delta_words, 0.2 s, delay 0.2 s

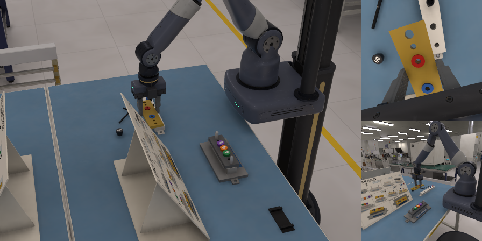R -100 1014 1480, -1 100 0, 94 1 34, 50. Base. Camera 1910, 1 58 81, 100 -1 0

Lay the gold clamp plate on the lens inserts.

R right 94 up 5 near 35 cw 1 tipright 1 close 10 B500500500
